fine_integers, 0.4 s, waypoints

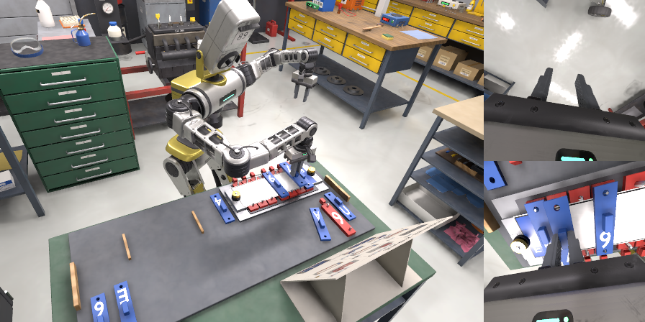R 460 -24 91, 0 -1 -100, -49 -87 1, 13. L 276 399 184, 0 0 -100, -100 10 0, 40. Base. Camera 712 -917 860, -38 68 -63, 84 53 7
45950,-2449,9142,30318,-7980,66,1322,27561,39902,18364,21079,-23262,6,4032,0,0,0

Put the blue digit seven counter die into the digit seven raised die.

46074,-2470,8617,30337,-8192,161,24,27549,39918,18367,21082,-23260,14,4032,0,0,2
